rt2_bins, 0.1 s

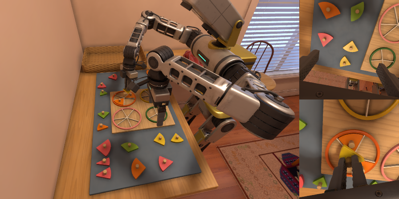R 468 -108 934, 12 5 -99, -39 92 0, 11. L 400 238 1076, 0 0 -100, 0 -100 0, 110. Base. Camera 531 640 1497, -19 -73 -66, -97 22 4

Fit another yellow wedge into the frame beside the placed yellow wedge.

0 107 125 128 128 128 123 254 128 128 128 128 128 128 0 128 128 128
